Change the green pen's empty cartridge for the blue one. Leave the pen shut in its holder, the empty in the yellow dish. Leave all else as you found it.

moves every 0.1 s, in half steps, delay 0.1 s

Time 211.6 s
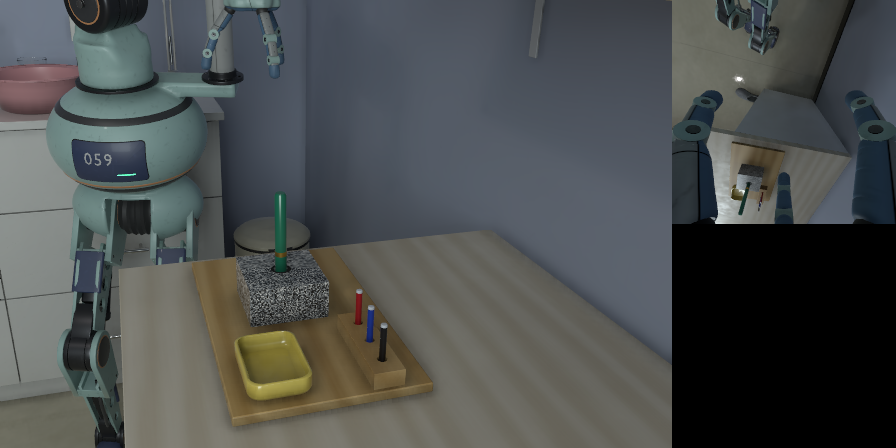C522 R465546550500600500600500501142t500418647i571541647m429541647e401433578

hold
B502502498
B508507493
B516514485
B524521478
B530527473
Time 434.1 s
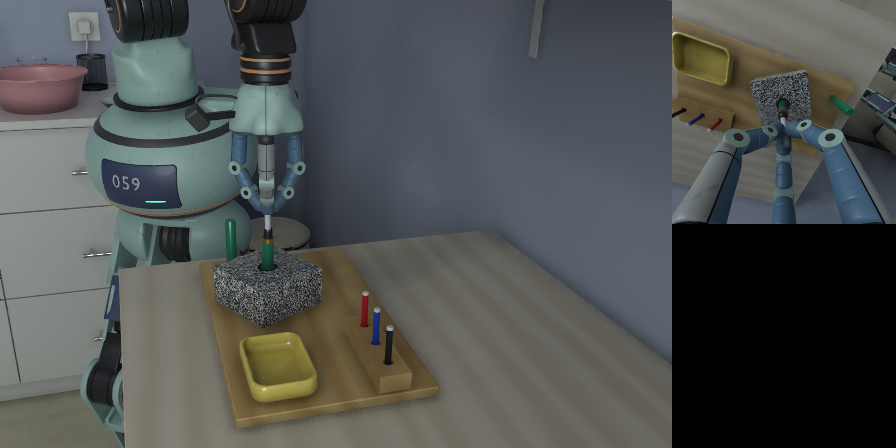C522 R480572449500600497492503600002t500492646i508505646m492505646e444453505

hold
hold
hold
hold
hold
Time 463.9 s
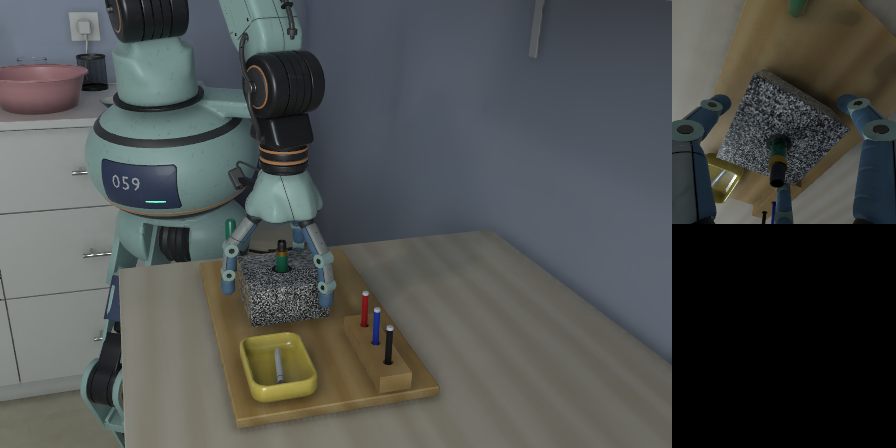C522 R485597447500600500595500530129t500427647i563536647m437536647e452469493

R500446500i490494500m510494500
R500440500t500507500i490494500m499500500
R503442497t500504500i490494500
R514450486t500504500i490494500m495503500
R523462474t500506500i490494500
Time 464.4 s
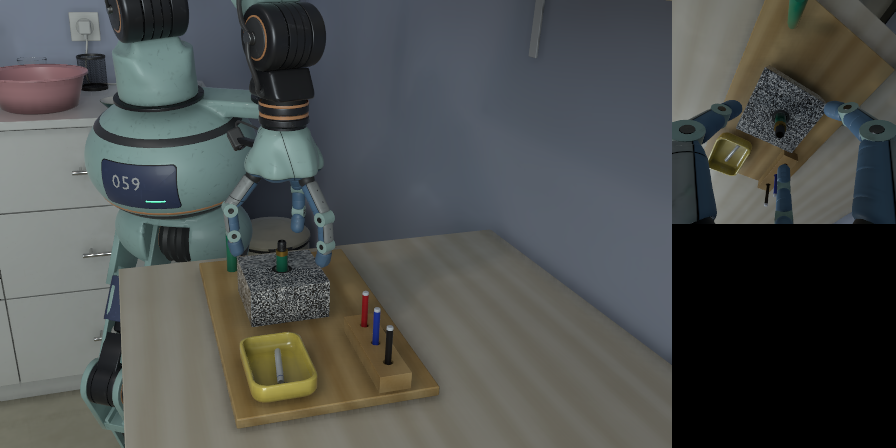C522 R485582447500600500595500530106t500440647i549528647m442533647e449461498

R530480466t500508500i490494500
R533498463t500508500i490494500
R534506461t500506500i489494500
R534508461t500505500i489494500
R534508461t500504500i489494500
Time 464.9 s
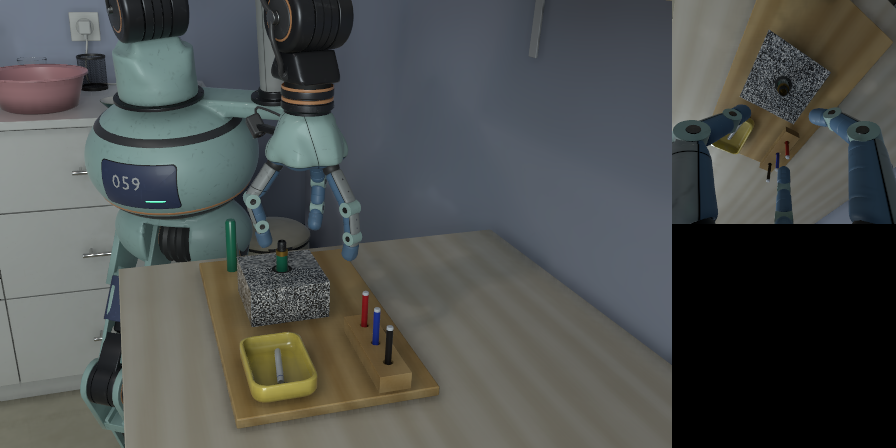C522 R493578438500600500595500530088t500451647i534519647m441534647e453466496

R534508461t500511500i489494500
R534508461t500512500i490494500
R534508461t500513500i495497500
R536508462t500513500i496498500
R536508462t500513500
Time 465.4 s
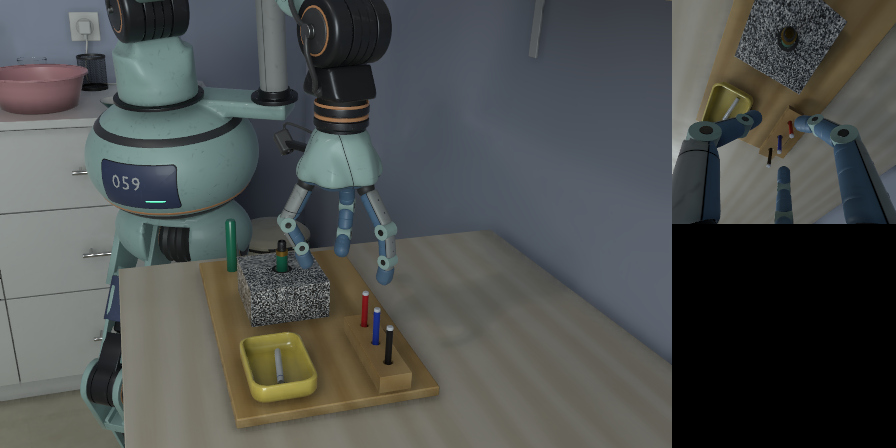C522 R502580427500600501595500530067t500465647i519511647m441534647e459478490

R534508461t500505499i497498499m501499500
R533508463t500503498i494496497m509495501
R527506469t500505500i500500499m503498500
R521504478t500504501i502501501m509495500
R511502489t500503500m508495499
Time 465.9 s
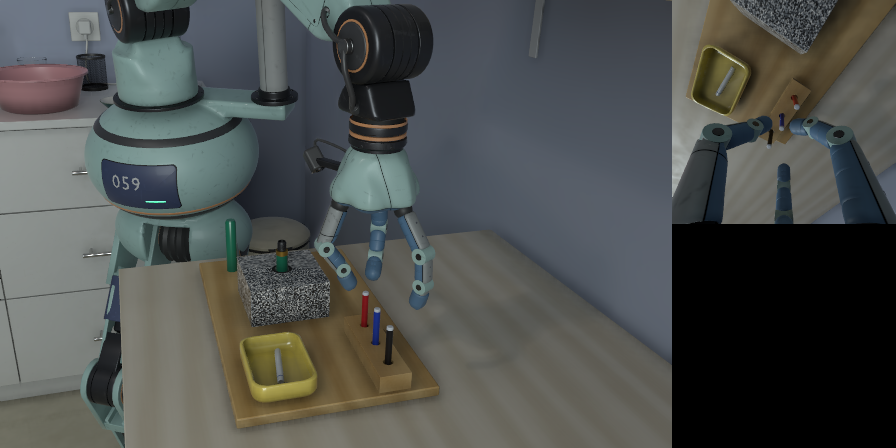C522 R511581417500600501595500530052t500477646i514508645m446531647e465494485

Rt500501500m509495499
Rt500501500m510495500
R500500500m511494500
Rm510494500
Rm510494500
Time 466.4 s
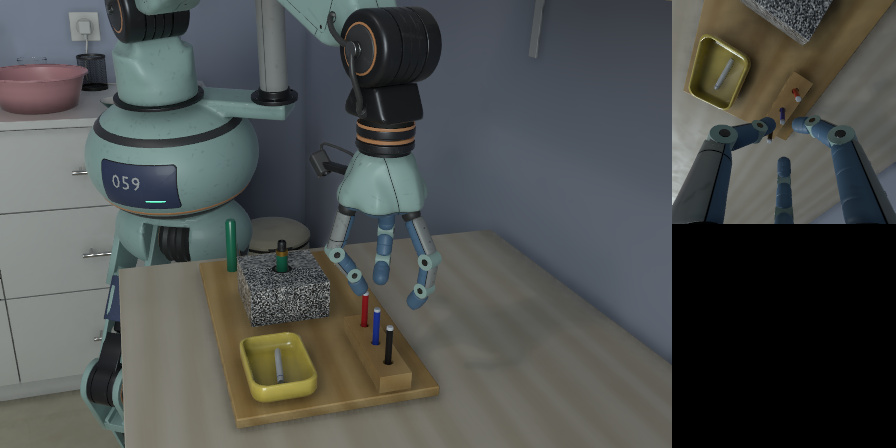C522 R513582416500600500595500530041t500480647i517510647m459524647e466497485

Rm510494500
Rm511494500
Rm511494500
Rm511494500
Rt500503499i497498498m502499499
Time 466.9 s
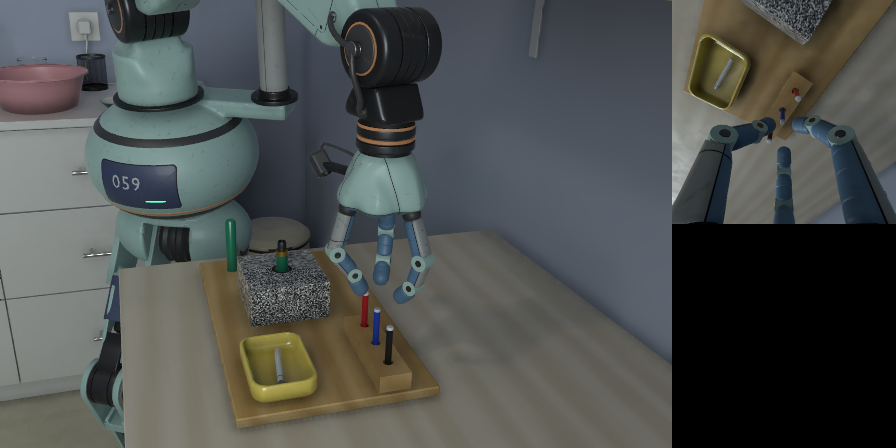C522 R513582416500600500595500530029t500481647i517510647m475515647e466497485

Rt500500499i500500499m499500500
Rt500499500m503498500
Ri501501501m505497500
hold
hold
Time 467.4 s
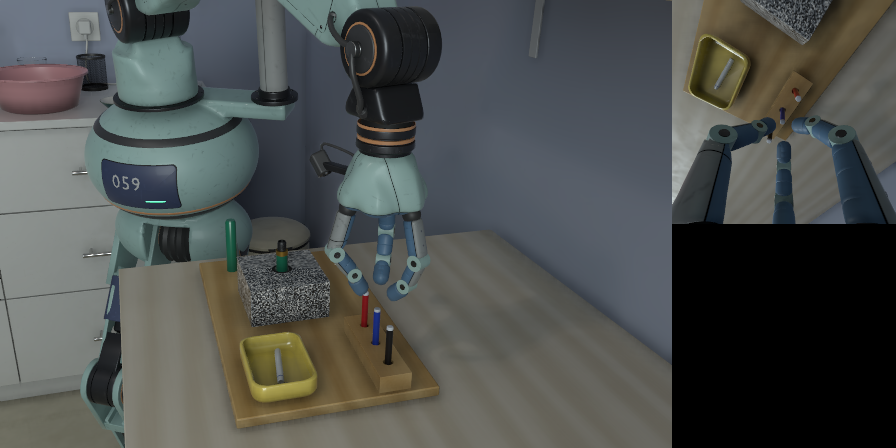C522 R513582416500600500595500530024t500480646i517510646m482511647e466497485

hold
hold
R501512498
R501526496
R501542496
R501550498
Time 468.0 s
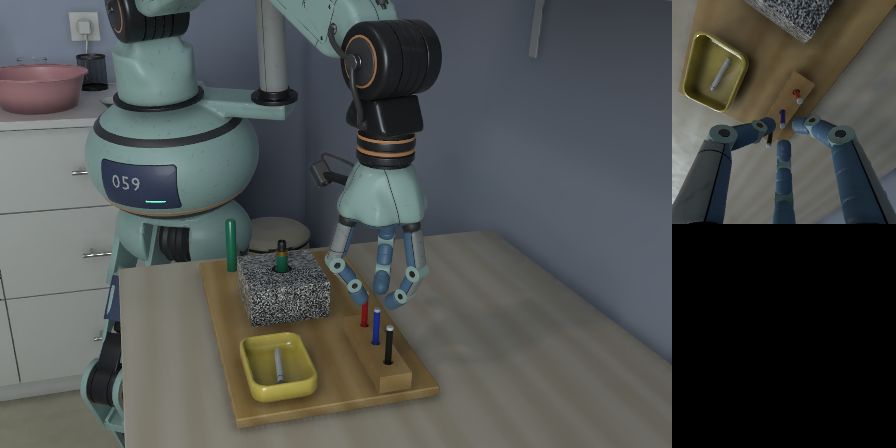C522 R513586415500600500595500530023t500480646i517510647m483510646e466499484

R500546500
R500530500t500505500i496497500m504498500
R500516500
Rt500505500i495497500m504498500
Rt500505500i495497500m504498500
